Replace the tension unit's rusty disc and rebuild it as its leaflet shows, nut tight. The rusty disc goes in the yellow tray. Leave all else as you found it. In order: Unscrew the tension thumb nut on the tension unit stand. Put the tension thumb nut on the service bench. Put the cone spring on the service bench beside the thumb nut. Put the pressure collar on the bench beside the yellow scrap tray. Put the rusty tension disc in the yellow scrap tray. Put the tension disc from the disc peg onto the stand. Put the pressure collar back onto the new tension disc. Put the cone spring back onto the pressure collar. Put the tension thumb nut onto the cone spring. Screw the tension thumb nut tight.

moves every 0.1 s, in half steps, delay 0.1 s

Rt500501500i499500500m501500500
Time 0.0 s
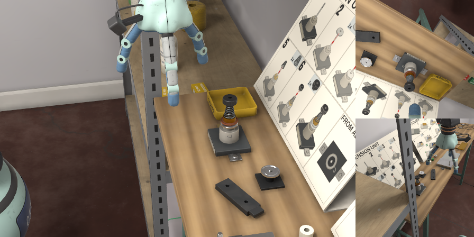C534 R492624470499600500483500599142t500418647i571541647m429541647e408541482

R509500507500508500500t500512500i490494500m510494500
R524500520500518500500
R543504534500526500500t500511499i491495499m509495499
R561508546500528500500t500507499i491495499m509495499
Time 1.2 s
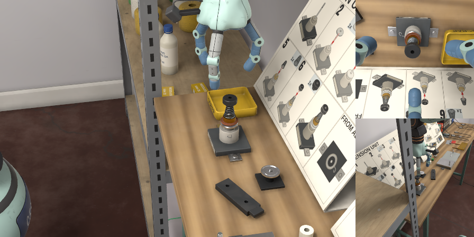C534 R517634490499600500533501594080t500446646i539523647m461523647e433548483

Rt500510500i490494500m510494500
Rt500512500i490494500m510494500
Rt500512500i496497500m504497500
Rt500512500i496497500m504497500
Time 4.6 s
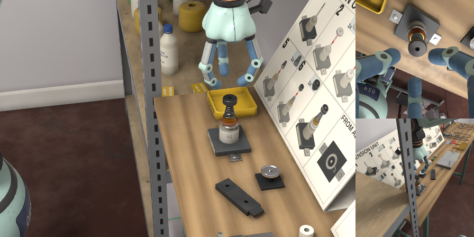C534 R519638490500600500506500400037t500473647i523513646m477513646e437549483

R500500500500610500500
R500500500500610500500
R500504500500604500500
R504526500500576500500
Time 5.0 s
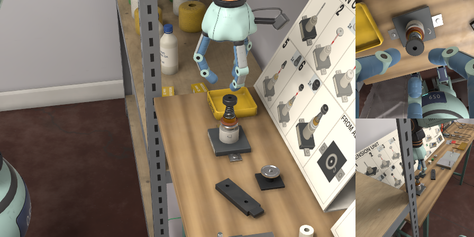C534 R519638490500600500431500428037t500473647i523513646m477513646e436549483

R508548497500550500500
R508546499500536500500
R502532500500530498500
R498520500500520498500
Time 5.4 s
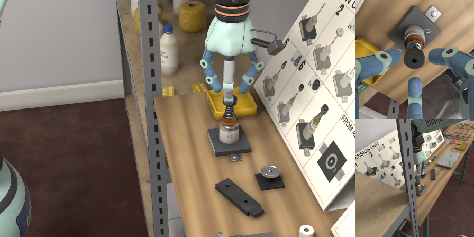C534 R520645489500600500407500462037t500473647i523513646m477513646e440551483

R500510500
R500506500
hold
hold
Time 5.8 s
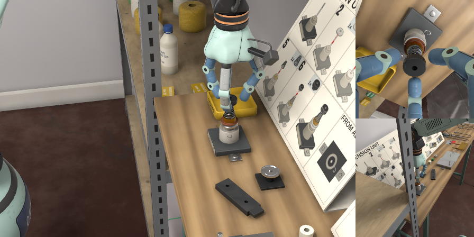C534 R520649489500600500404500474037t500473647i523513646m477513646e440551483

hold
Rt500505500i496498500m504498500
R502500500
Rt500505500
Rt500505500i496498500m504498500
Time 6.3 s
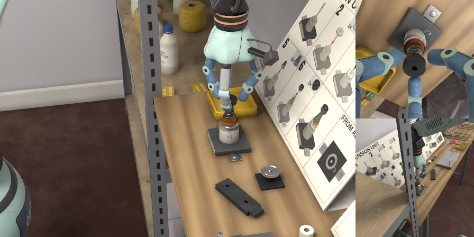C534 R520649489500600500404500473034t500475647i522513646m478513646e441551483

Rt500505500i496498500m504498500
Rt500505500i496498500m504498500
Rt500499500i499499500m499500500
Rt500505498i494497497m506496497
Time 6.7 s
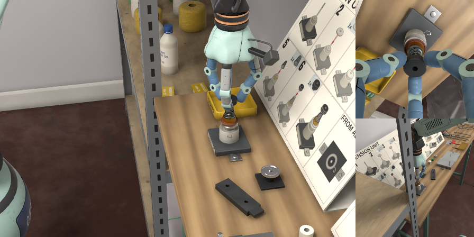C534 R520649489500600500404500473023t500481647i517510646m483510646e441551483

Rt500510495i488493494m512492494
Ri489493494m512493494
Ri490494495
R500500500
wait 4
R500500500500492500500
R500500500500480500500
R500500500500470500500
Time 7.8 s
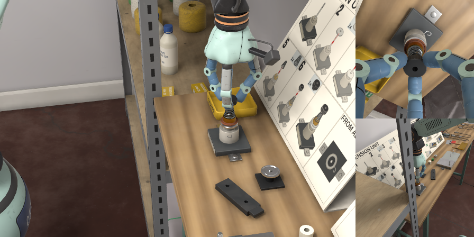C534 R520649489500600500404500471022t500482646i516510646m483510646e441551483

R500500500500466500500
R500500500500466500500
R500500500500468500500t500510496i490491494m514495494
R498500500500468500500t500511495i490489493m516496493
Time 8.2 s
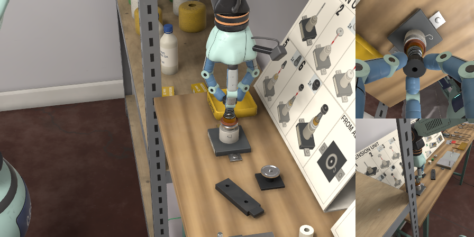C534 R520649489500600500414500449022t500482646i514512646m482507646e441551483

R498500500500466500500t500512494i489487492m519496491
R498500500500466500500i490486493m519497492
R498500500500466500500i491485493m520499492
R498498500500466500500i492483493m520500492
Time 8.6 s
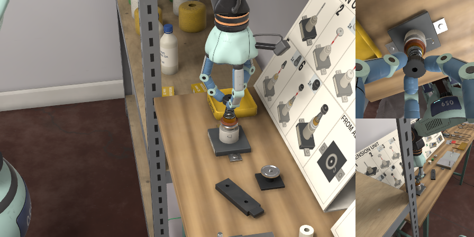C534 R520649489501600500429500430021t500482646i513513645m481505646e441551483

R500498500500466500500i492482492m519502492
R502500500500466500500i492480492m519504493
R502500498500466500500
R502498498500466500500i493478492m520506493
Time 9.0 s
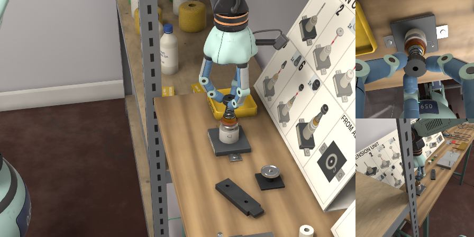C534 R520649490500600500451500413021t500482646i513514645m482504645e441551483

R502498500500466500500
R502500500500464500500
R504500498500466500500
R504500498500474500500i486485491m514498494
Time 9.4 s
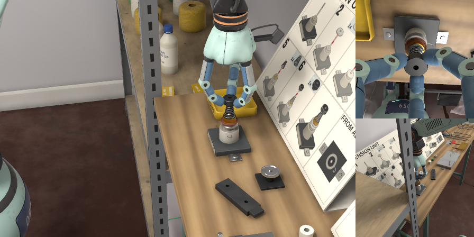C534 R520649490500600500472500404021t500482646i519508646m487511645e441551483

Ri484489491m511494494
hold
Ri482490490m510493494
hold
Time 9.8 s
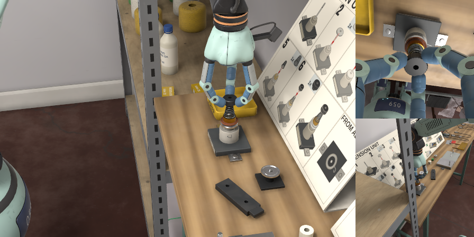C534 R520649490500600500483500401021t500482646i520506646m488512645e441551483

R506500499500488500500t500512495i483492492m509493495
R504500500500468500500
R504500500500442498500
R504500500500418498500
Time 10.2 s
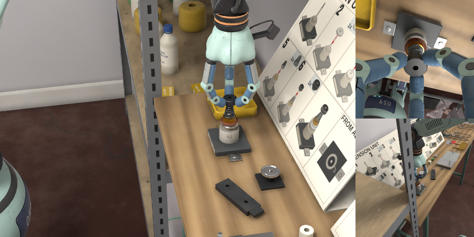C534 R520649489500600500500500400021t500482646i518508646m486511646e441551483

R502500500500404500500t500511495m512493494
R502500500500400500500
R502500500500400500500
R502500502500400500500
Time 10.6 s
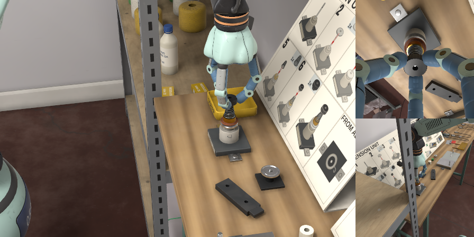C534 R520649489500600500566500425021t500482646i518508646m485510646e441551483

R502500502500398500500
R502500502500400500500
R502500502500400498500
R500500502500400498500
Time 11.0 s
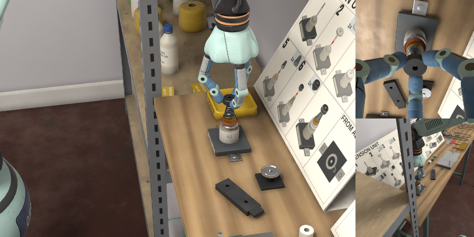C534 R520649489500600500600500491021t500482646i517508646m485510646e441551483

R500500502500400500500i486491492m511494494
R500500502500398500500
R500500502500400500500
R500500502498400500500
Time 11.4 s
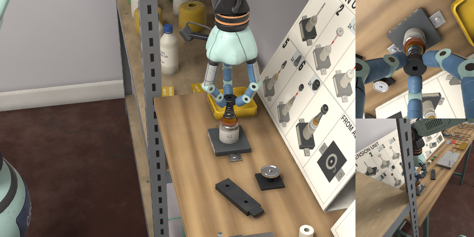C534 R520649489500600500578500562021t500482646i517509646m485510646e441551483

R500502502498400500500
R500500500500400500500
R500500500500398500500
R500502500500400500500
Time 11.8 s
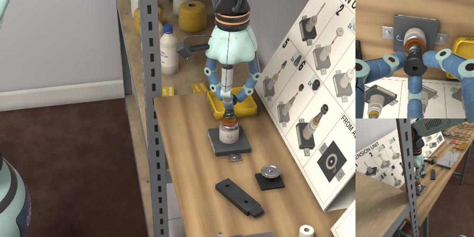C534 R520649489500600500514500599021t500482646i517509646m484509646e441551483

R500500500500398500500
R500500500500398500500
R500502500500400498500
R500502500500400498500
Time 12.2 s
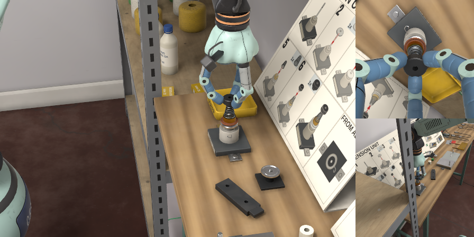C534 R520649489500600500442500581021t500482646i517509646m485510646e441551483

R500500500500400500500
R500500500498400500500
R500502500500422500500
R500502498500462500500
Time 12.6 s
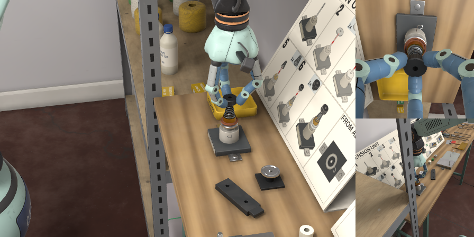C534 R520649489500600500404500528021t500482646i517509646m484510646e441551483

Rt501510496i488491493m508495496
R500500500t501511495i486490492m511494495
Rt501511495m512493495
R500502500500502500500t500506497i493495496m506497497
R500502500500504500500t500501500i499500500m501500500
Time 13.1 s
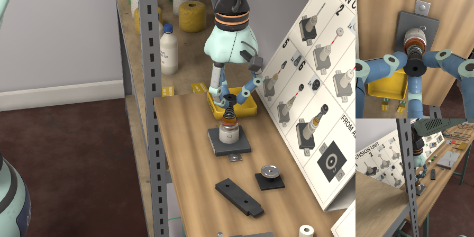C534 R520649489500600500401500512021t500482646i517509646m484509646e441551483

R500500500500516500500t500498500i502501500m498501500
R500500498500536500500t500496500i503502500m497502500
R500502498500560500500m497501500
R500502500500586500500
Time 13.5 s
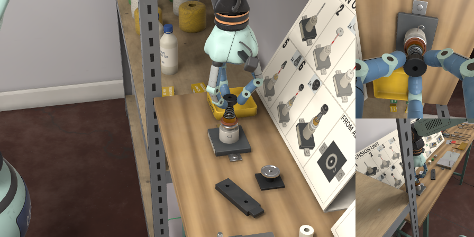C534 R520649489500600500403500525026t500479646i519510646m482511646e441551483

R500500502500602500500
R500500500500608500500t500499500
R500500500500606500500i501500500m499501500
R500500500502610500500t500499500
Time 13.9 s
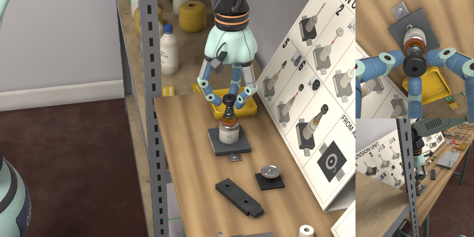C534 R520649489500600499443500582030t500477646i520512646m480511646e441551483

R500500500502608500500i501501500m499501500
R500500500500608500500
R500500500500608502500m499500500
R502500500502606502500
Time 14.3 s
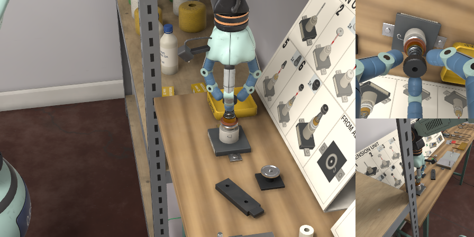C534 R520649489500600500522500598032t500476646i521512646m480512646e441551483

R502500500500606500500
R500500500500606500500
R498500500500606500500
R500500500500606500500
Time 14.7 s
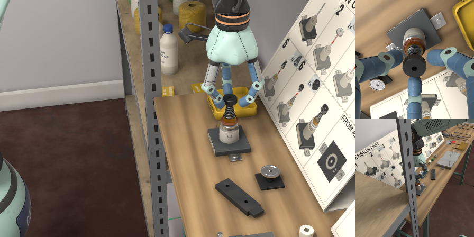C534 R520649489500600500586500552032t500476646i521512646m479512646e441551483

R500500500502608500500
R500500500502608500500
R500500500500608500500
R500500500500608500500
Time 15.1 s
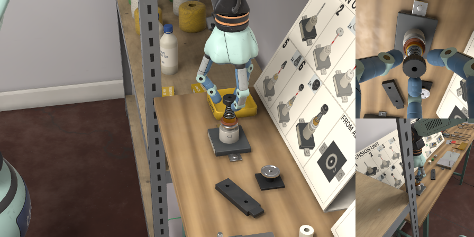C534 R520649489500600500596500474032t500476646i521512646m479512646e441551483

R500500500502608500500
R500500500502606500500
R500500500500608500500
R500500500500608500500
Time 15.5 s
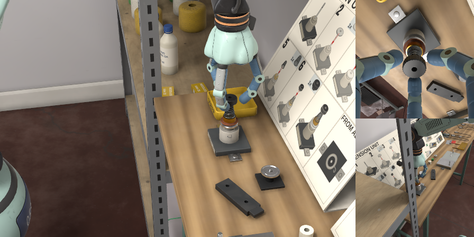C534 R520649489500600500548500412032t500476646i521512646m479512646e441551483

R500500500500608500500
R500500500500606500500
R500500500502608500500
R500500500502606500500
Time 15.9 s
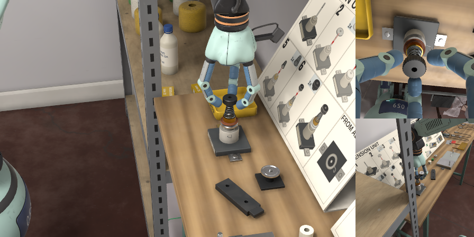C534 R520649489500600500468500405032t500476646i521512646m479512646e441551483

R500500500500606502500
R500500500500608502500
R500500500500584500500
R500500500500540500500
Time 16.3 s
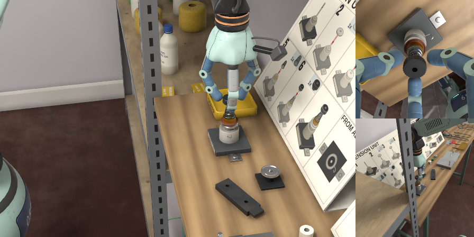C534 R520649489500600500409500458032t500476646i521512646m479512646e441551483

hold
hold
R500500500500498500500t500504500i497498500m504498500
R500500500500494500500
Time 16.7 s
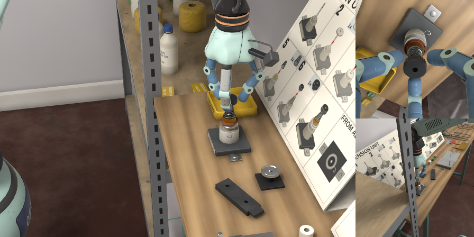C534 R520649489500600500403500474032t500476646i521512646m479512646e441551483

R500500500500492500500t500504500
R500500500500488500500t500504500i497498500m504498500
R500500500500472500500t500504500i497498500m499500500
R500500500500452500500t500499500i497498500
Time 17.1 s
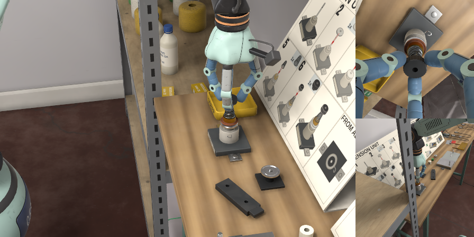C534 R520649489500600500405500469025t500480646i518511646m482510647e441551483

R498500500500426500500t500502499i498499499m504498498
R498500500500404498500t500506497i493495496m510495496
R500500500500394498500t500511496i491493495m513493495
R500500500500392500500t500511495i489492494m513493494
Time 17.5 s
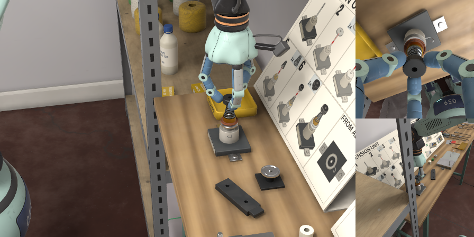C534 R520649489500600500426500432024t500480647i517511646m482510646e441551483

R500498500500392500500t500512495i488492494m513492494
R500498500500392500500i487491493m514492493
R500500500500394498500
R500500500500394498500
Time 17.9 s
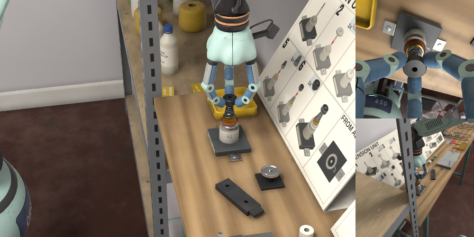C534 R520649489500600500499500400022t500481646i516510646m483509646e441551483

R500498500498392500500
R500500500498394500500
R500500500500394500500
R500498500500392500500
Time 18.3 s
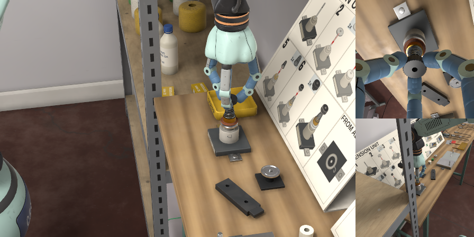C534 R520649489500600500578500437021t500481646i516510646m484509646e441551483

R502500500500394500500i488491493m513491493
R500500500500394500500
R500500500500394500500
R500500500500392500500
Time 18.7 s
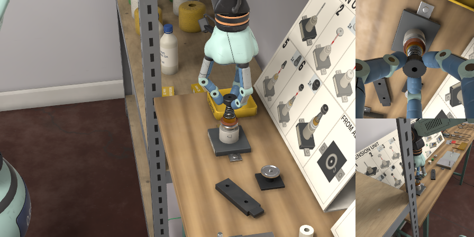C534 R520649489500600500599500512021t500481646i516509646m484509646e441551483

R500500500500392500500
R500500500500396498500
R500500500500394498500
R500500500498392500500
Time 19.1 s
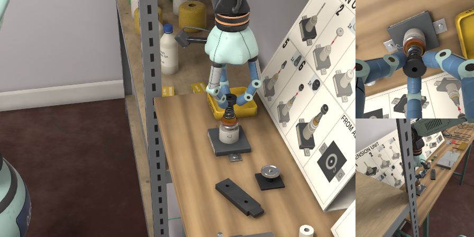C534 R520649489500600500568500574021t500481646i516509646m484509646e441551483

R500500500498394500500
R500500500500394500500
R500500500500394500500
R500500500500392500500t500512494i489490493m512491493
